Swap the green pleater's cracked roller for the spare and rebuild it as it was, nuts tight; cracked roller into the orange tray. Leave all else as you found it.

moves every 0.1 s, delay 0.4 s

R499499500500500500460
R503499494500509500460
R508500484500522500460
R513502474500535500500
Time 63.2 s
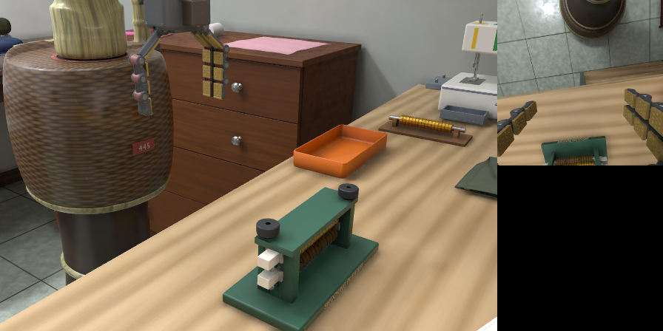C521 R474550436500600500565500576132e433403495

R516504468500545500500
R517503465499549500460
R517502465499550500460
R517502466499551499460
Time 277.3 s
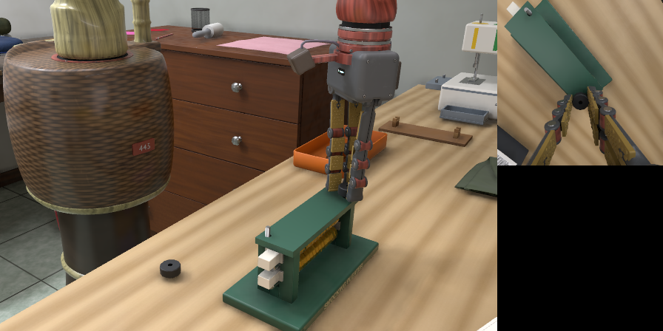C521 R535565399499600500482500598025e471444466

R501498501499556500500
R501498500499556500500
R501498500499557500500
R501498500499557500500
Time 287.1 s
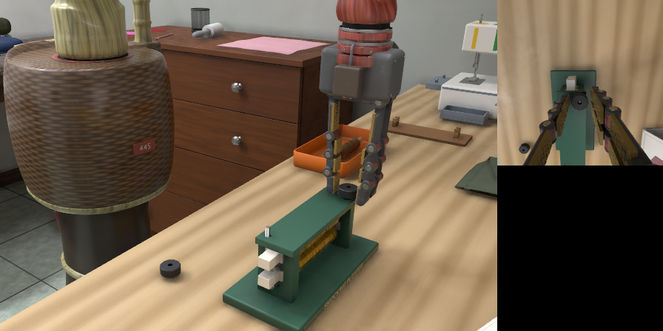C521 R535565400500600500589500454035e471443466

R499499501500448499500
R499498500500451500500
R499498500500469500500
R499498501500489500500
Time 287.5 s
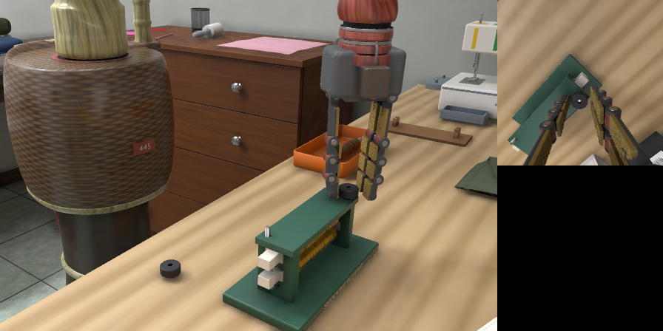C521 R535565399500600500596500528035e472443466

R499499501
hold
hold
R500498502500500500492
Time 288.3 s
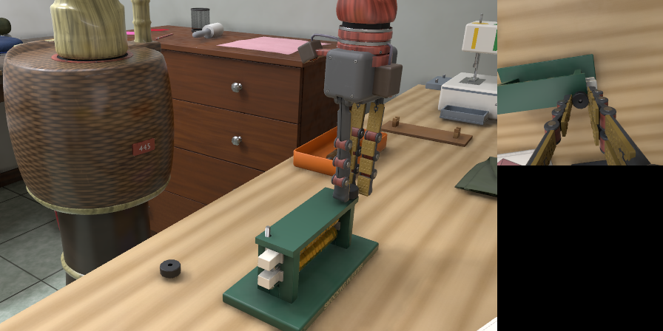C521 R535565399500600500566500575026e471443466

R500498502500547500500
R500498502500548500500
R500498502500549500500
R500498502500549500500
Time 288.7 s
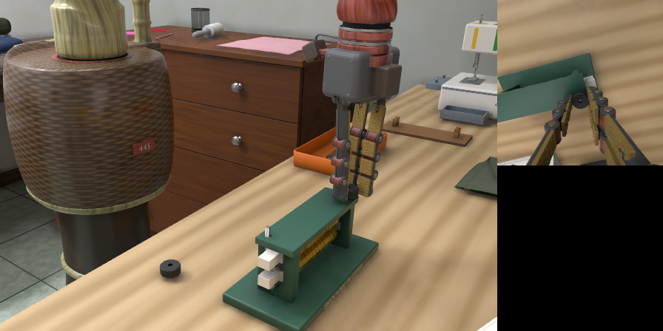C521 R535565399500600500579500562025e472444466

R501498502500548500500
R501498502500548500500
R501498502499549501500
R501498502499547501500
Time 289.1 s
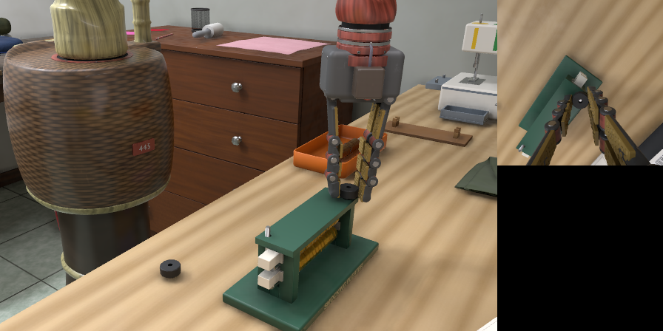C521 R535565399500600500600500497025e471444466

R501498502500539500500
R501498501500531499500
R501498501500527499500
R501498501500526500500
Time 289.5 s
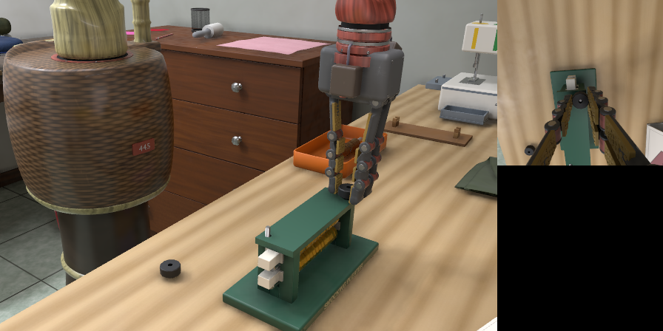C521 R535565399499600500574500433025e471444466

R501498501500526500500
R501498501500525500500
R500498501500520499500
R500498501500514499500
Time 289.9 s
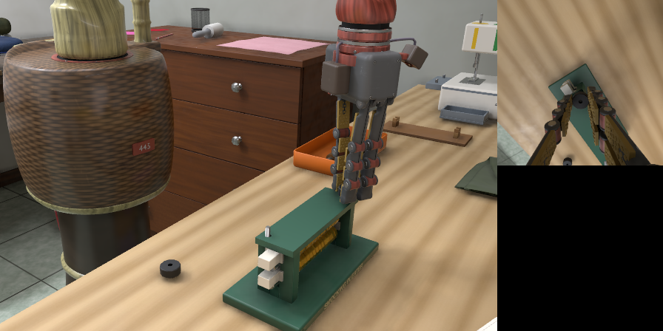C521 R535565399500600500539500408025e471444466

R498498501500494500500
R498498501
hold
hold
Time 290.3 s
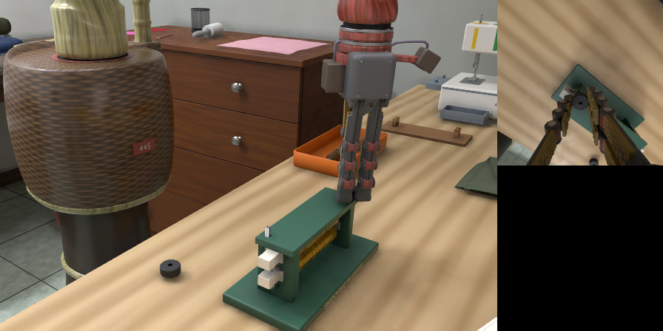C521 R535565399500600500510500400025e472444466

hold
R498498501500499501517
hold
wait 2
R499498501500500500500
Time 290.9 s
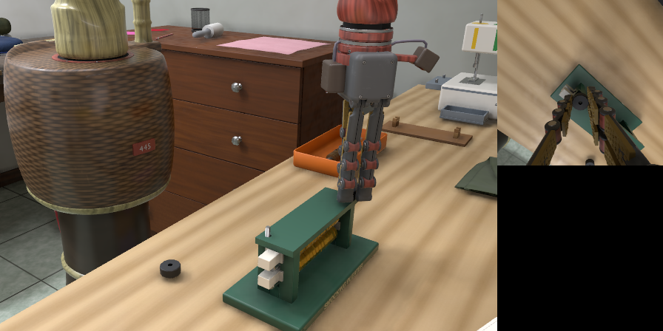C521 R535565399500600500516500401025e471443466

hold
hold
hold
R499492500
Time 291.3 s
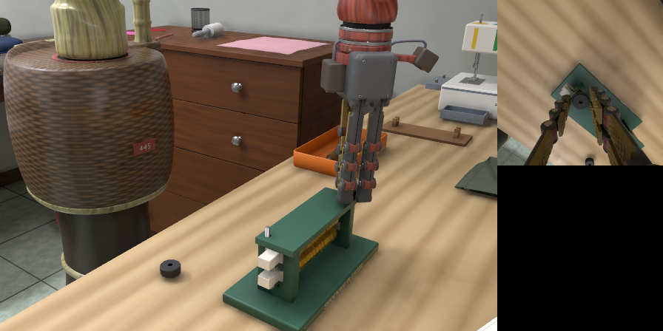C521 R535565400499600500517500401037e472444466

R499479500
R490475498500492500500
R474482495500476500500
R460494491501462500500
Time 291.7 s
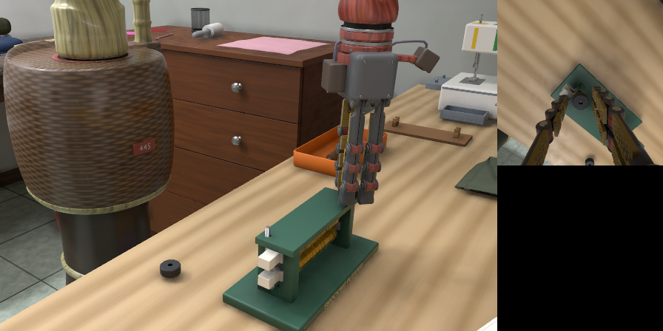C521 R535565400499600500517500401042e472444466

R453501488501454499500
R450506488501449500500
R450507489501447500500
R452509489500447500500
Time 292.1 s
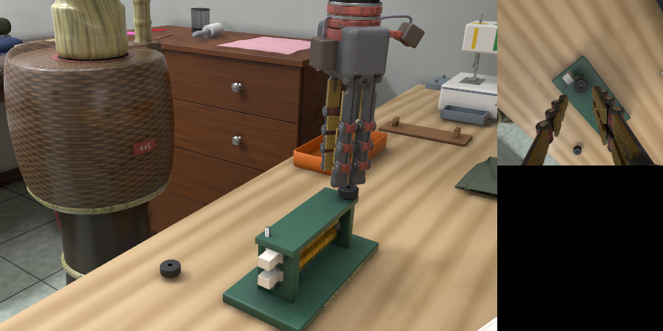C521 R528558398499600500539500408042e468438467

R453512489500448500500
R453517490500448500500
R455520490500447500500
R457523491500447500500
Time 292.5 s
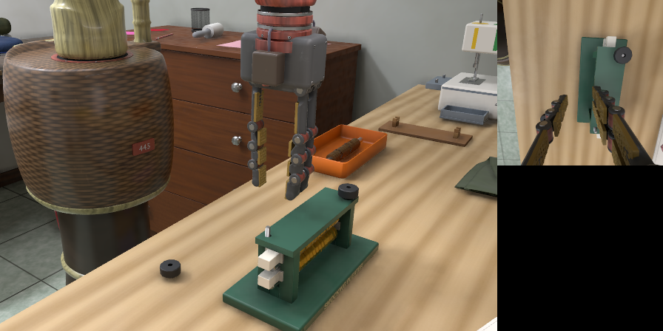C521 R508561393500600501591500459042e458434465

R460527492500448501500
R466526493500454501500
R475522495500465500500
R485513498500478500500
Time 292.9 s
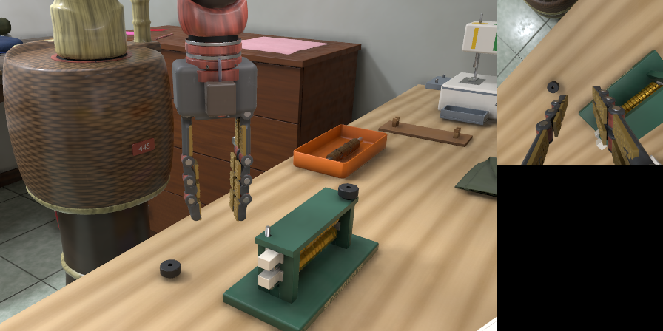C521 R488569388500600500594500535042e449434460

hold
R499498501499498500500
hold
hold
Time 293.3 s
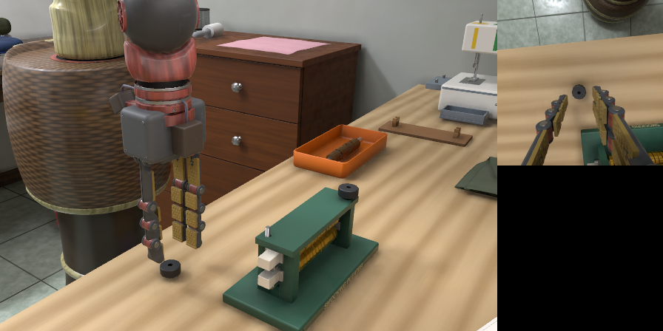C521 R475580384500600501558499581042e443439454

R501506502
R502514503
R501516503
R500511501499500500500
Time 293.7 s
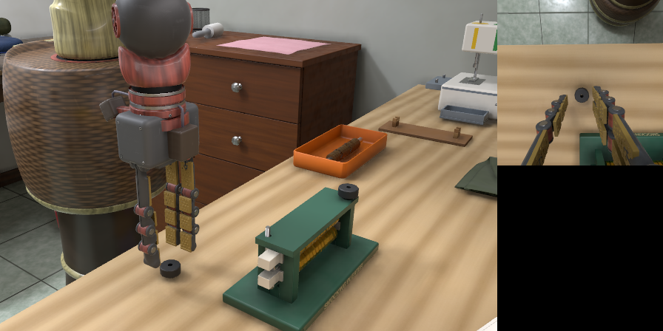C521 R474581384500600500554500584042e443439454

R499505502
R500500502
hold
R500498501500500500478
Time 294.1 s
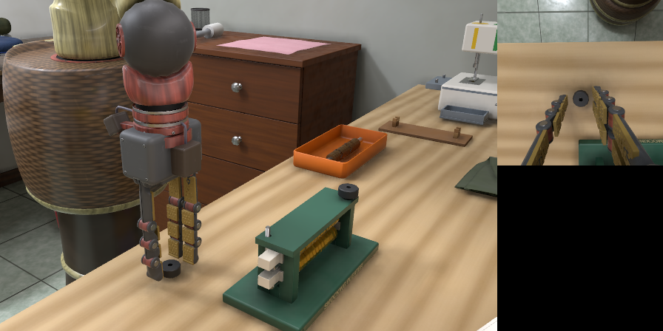C521 R475587384500600500554500584042e444442452

hold
hold
hold
hold
hold
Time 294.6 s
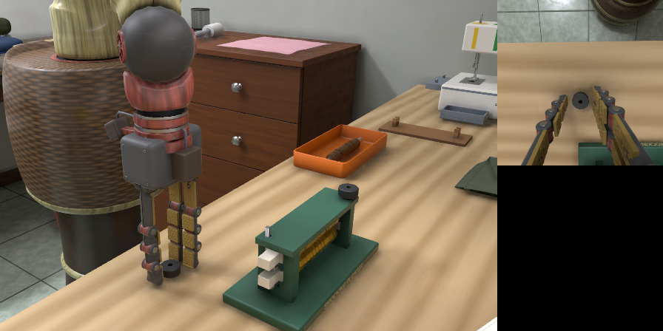C521 R475588385500600500554500584042e444443452

hold
R500498501
R500498501500500500491
hold
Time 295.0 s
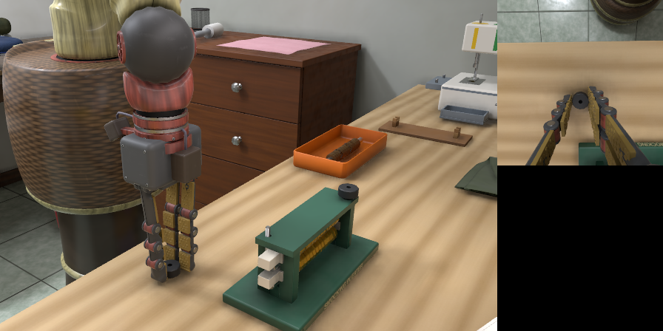C521 R475588385500600500554500584026e444443452

hold
hold
hold
hold
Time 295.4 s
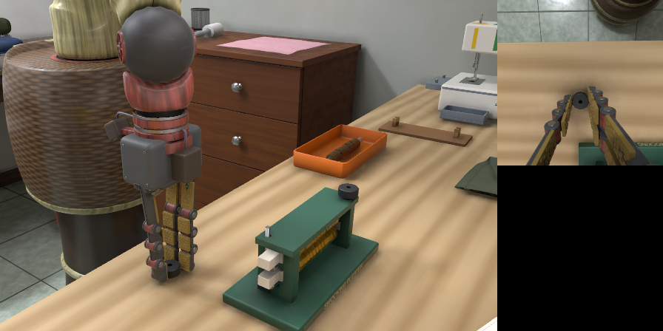C521 R475588384500600500554500584025e444443452

hold
hold
R501497502
hold
R500498502
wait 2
R503487501500489500500
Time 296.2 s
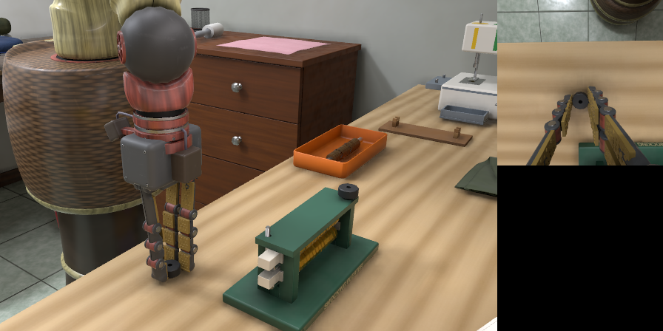C521 R475588385500600500554500584025e444443452

R507476500500476500500
R513471498500463500500
R518474497500453500500
R523475495500447500500
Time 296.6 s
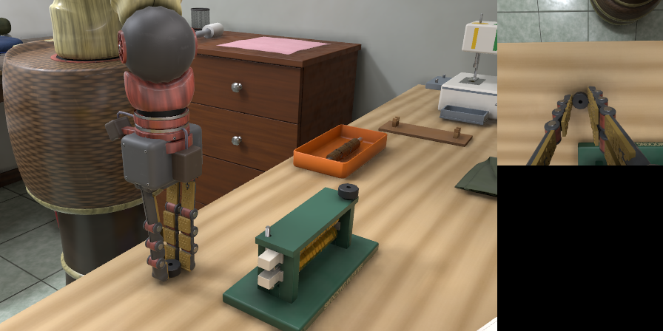C521 R475588385500600500553500585025e444443452

R525476494500446500500
R525478495501446500500
R525477495501446499500
R524477495500447499500
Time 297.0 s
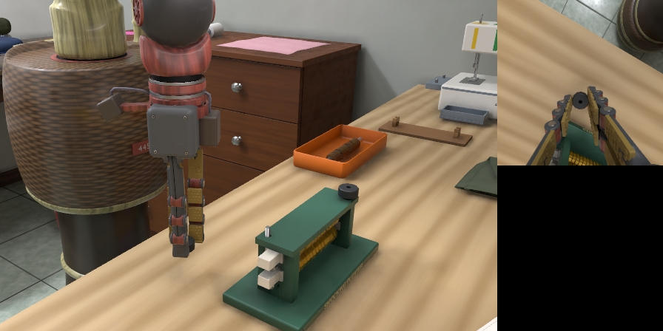C521 R481576383499600500497500600025e445439455

R524477494500447499500
R525478496500446500500
R525480495500448500500
R521489496500456499500
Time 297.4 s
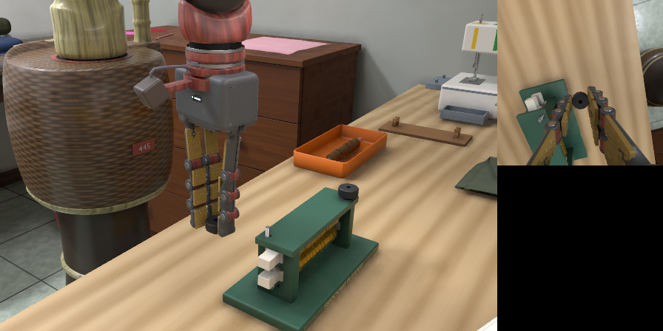C521 R492567381499600500426499567025e450438456

R516498497500467499500
R508502500500482500500
hold
hold
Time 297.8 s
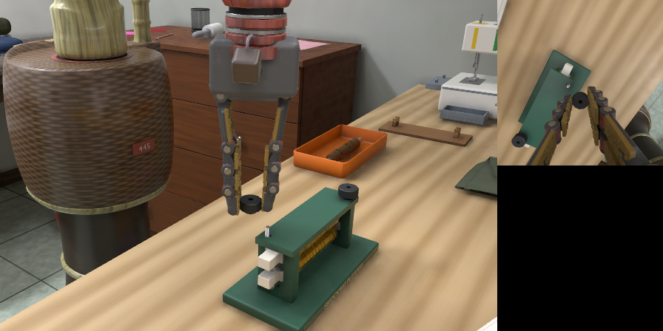C521 R503559378499600500400499497025e454439457

R499498501500500499500
hold
R500499501
hold
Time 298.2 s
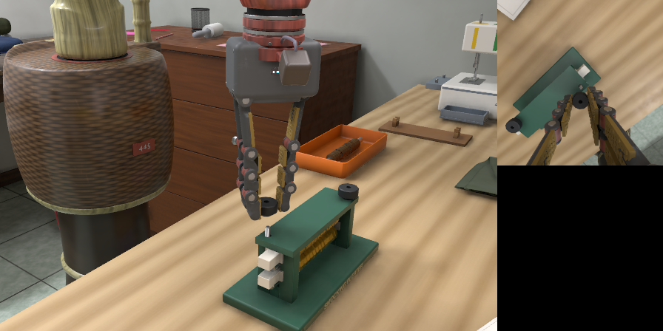C521 R506560377499600500403499474025e456441456

hold
R499498501
R500499499500498500500
R500499497500497500500
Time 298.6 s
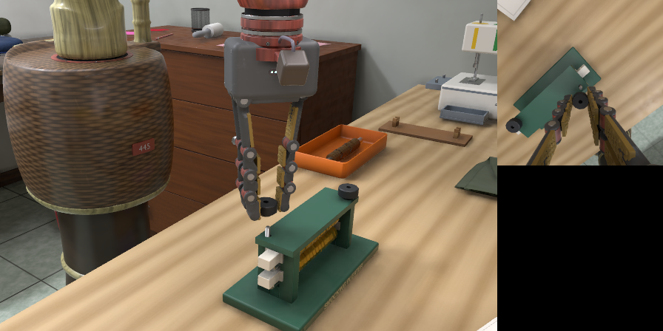C521 R506560377500600500403500474025e456441456

R501500497500497500500
R501499497499497500500
R501499497499497500500
R500498497500497500500
R500499497500497500500
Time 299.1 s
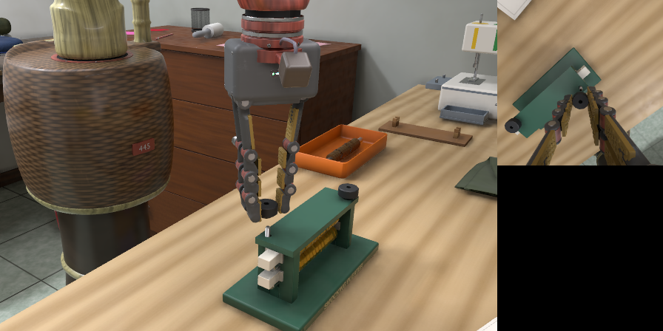C521 R506560376500600500404500472025e456442455

R500501498
R500502500500499500500
R500502502
R500502502
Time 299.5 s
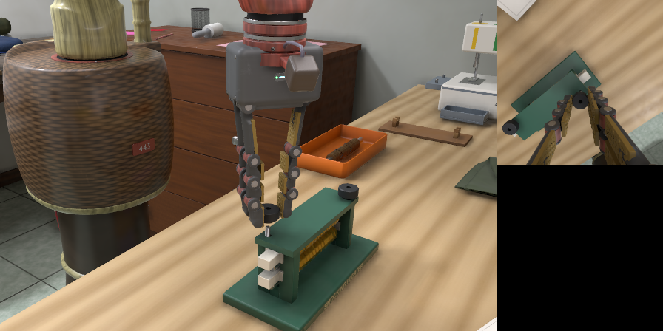C521 R506561374500600500405500468025e457443454

R500503502
R500503501
R499502502
R500500502
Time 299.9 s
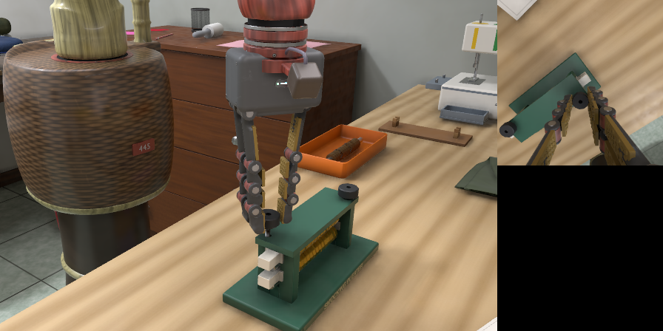C521 R507562373500600500406500466025e457445453

hold
hold
R500499502500523500504
R500499502499547500500
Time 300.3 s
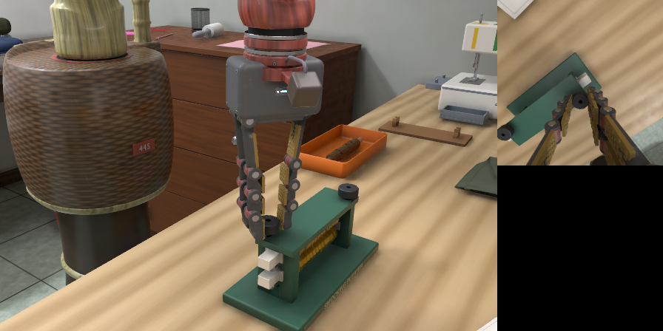C521 R507564373500600500406500466025e457446453

R500499502499556500500
R500499502500556500500
R500499502500557500500
R500499502500557500500
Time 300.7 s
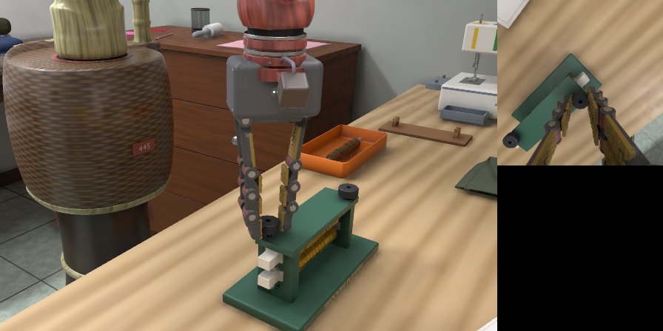C521 R507564373500600500401500488025e457446453

R500499502500557500500
R500499502500557500500
R500499502500557500500
R500499502500556500500
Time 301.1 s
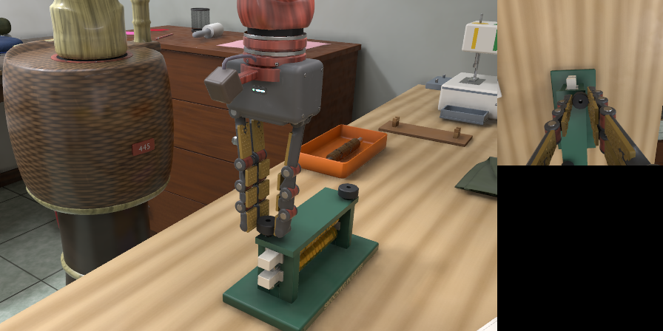C521 R507564373500600500425500566025e457446453

R500499502499556500500
R500499502499557500500
R500499502500557500500
R500499502500557500500
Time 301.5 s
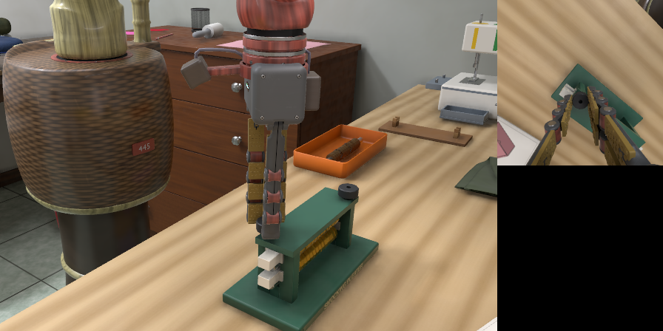C521 R506564373500600500498500600025e457446453

R500499502499557500500
R500499502499557500500
R501499502500557500500
R501499502500556500500
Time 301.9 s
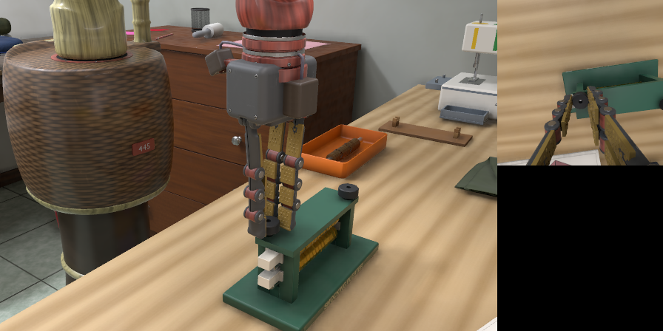C521 R506564373500600500573500568025e457446453

R501499502500556500500
R501499502499557500500
R501499502499557500500
R501499502500557500500
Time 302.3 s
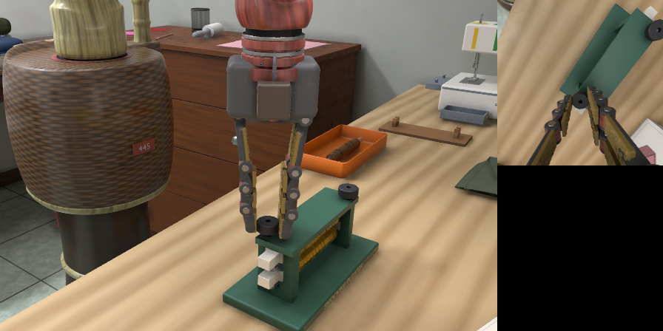C521 R506564373500600500600500491025e457446453

R500499501500557500500
R500499501500557500500
R500499501500557500500
R500499501499557500500
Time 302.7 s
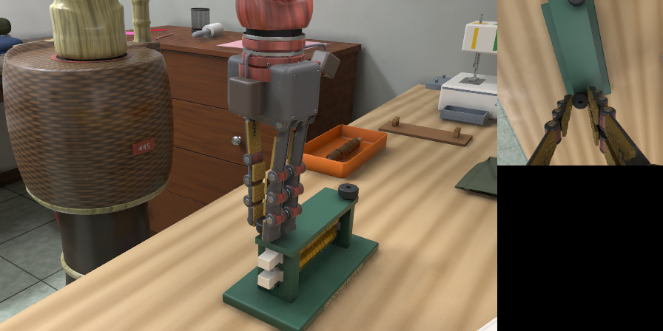C521 R506564373500600500560500420025e457446453

R500499501499556500500
R500499501500553501510
R500499501500536501500
R500499502499512500500
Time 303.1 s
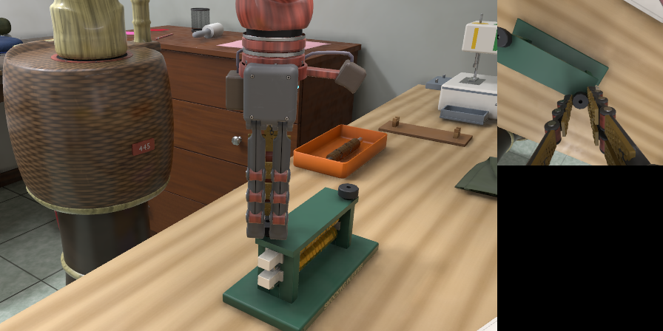C521 R506564373500600500481500402025e457446453

R500499502499481500500
R500499502500456500500
R500498501500445500500
R499497501500444500500
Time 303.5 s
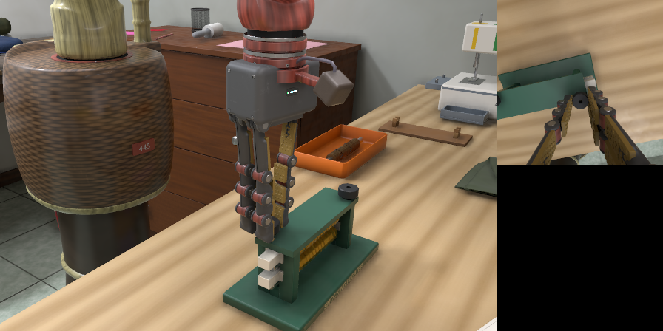C521 R507564373500600500427500432025e457446453

R499497502500444500500
R499497501500443499500
R499498501500443499500
R499498501500443500500
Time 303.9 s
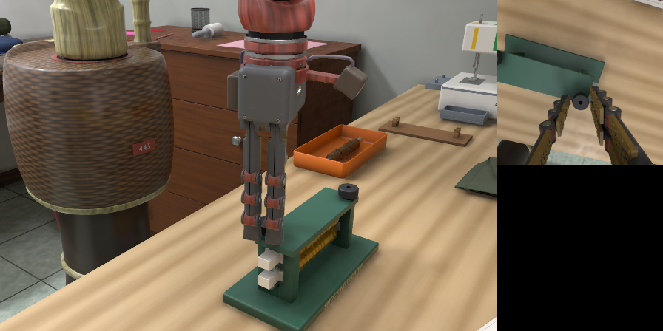C521 R507565373499600500481500402035e457446453

R500498502500443500500
R500498502501443500500
R500498501500444500500
R500498501500444500500
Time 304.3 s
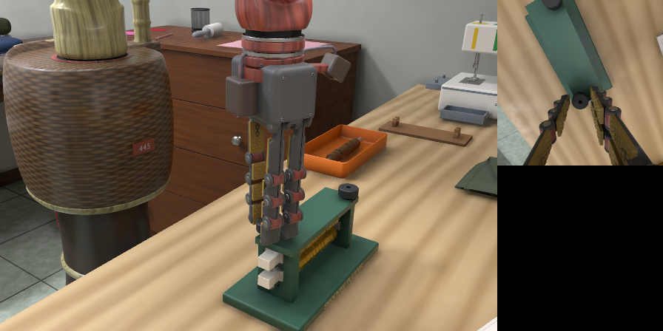C521 R506565373500600500560500420035e457446453

R500498502500443500500
R500498501500443500500
R499498501500443500500
R499498501500444500500
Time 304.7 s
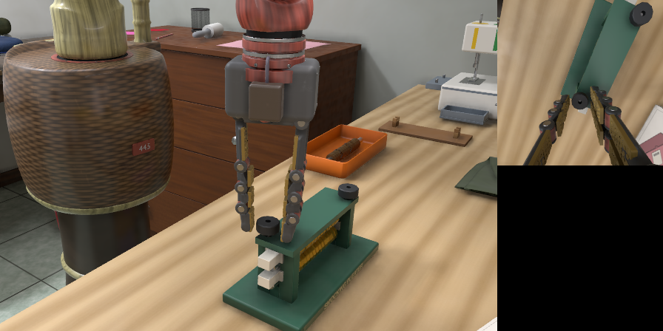C521 R507565373500600500600500491035e457446453

R500498502500444500500
R500498502500443500500
R500498501500443500500
R500498501500443500500
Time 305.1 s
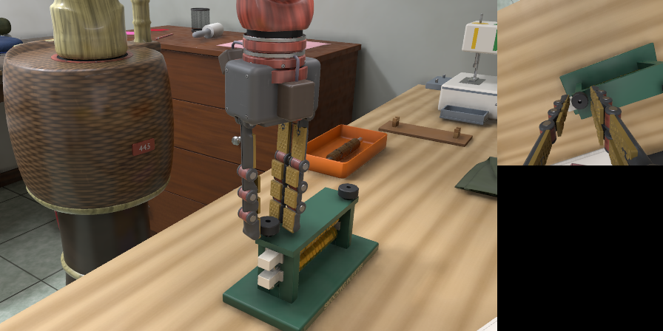C521 R506565373500600500573500568035e457446453

R500498501500444500500
R500498502500444500500
R500498502500443500500
R500498502501443500500
